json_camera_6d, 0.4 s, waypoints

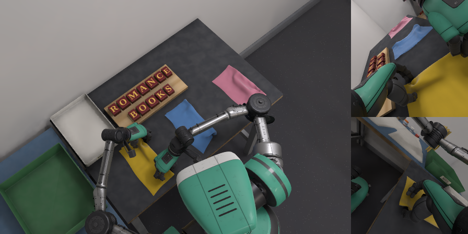R -34 232 1562, 2 46 89, -77 57 -28, 40, tips 15 20 125, 24 74 125, 6 74 125, -10 40 66, -22 39 60. L -148 110 1626, 2 46 89, -78 57 -27, 40, tips 15 -19 125, 24 -74 126, 6 -74 126, -10 -40 66, -21 -39 60. Base. Camera 1520, -4 -44 -90
{"right": {"position": [-0.034, 0.232, 1.562], "rotation": [0.634, 0.682, -0.364, -0.773, 0.570, -0.280], "gripper": 0.040, "thumb": [0.015, 0.020, 0.125], "index": [0.024, 0.074, 0.125], "middle": [0.006, 0.074, 0.125], "ring": [-0.010, 0.040, 0.066], "little": [-0.022, 0.039, 0.060]}, "left": {"position": [-0.148, 0.110, 1.626], "rotation": [0.627, 0.687, -0.367, -0.778, 0.566, -0.271], "gripper": 0.040, "thumb": [0.015, -0.019, 0.125], "index": [0.024, -0.074, 0.126], "middle": [0.006, -0.074, 0.126], "ring": [-0.010, -0.040, 0.066], "little": [-0.021, -0.039, 0.060]}, "base": [0.000, 0.000, 0.000]}

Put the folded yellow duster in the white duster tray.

{"right": {"position": [-0.034, 0.234, 1.564], "rotation": [0.634, 0.681, -0.366, -0.772, 0.581, -0.257], "gripper": 0.040, "thumb": [0.015, 0.019, 0.125], "index": [0.024, 0.074, 0.125], "middle": [0.006, 0.075, 0.125], "ring": [-0.010, 0.040, 0.067], "little": [-0.021, 0.039, 0.060]}, "left": {"position": [-0.148, 0.112, 1.630], "rotation": [0.627, 0.686, -0.369, -0.778, 0.576, -0.251], "gripper": 0.040, "thumb": [0.015, -0.019, 0.125], "index": [0.024, -0.074, 0.125], "middle": [0.006, -0.074, 0.126], "ring": [-0.010, -0.040, 0.066], "little": [-0.021, -0.039, 0.060]}, "base": [0.000, 0.000, 0.000]}
